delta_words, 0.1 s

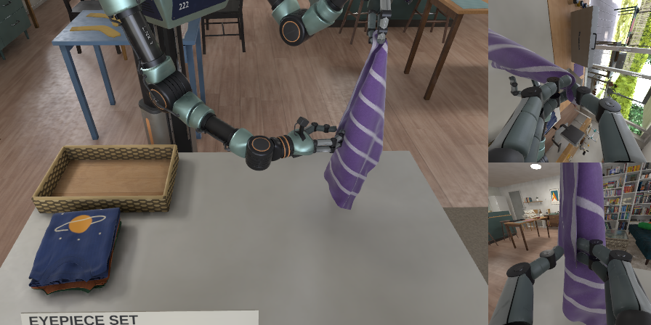R 256 580 789, 92 0 39, 39 0 -92, 17, tips 0 -17 145, 12 17 146, -12 17 146. L 321 321 810, -9 63 -77, -6 -78 -62, 0, tips 0 7 147, 12 -5 148, -12 -4 147. Base. Camera 872, 0 66 75, 100 0 0

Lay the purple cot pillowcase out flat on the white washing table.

R right 2 near 2 close 7t500504500i500496500m500496500 L right 0t500491497i500508497m500506497 B500500500
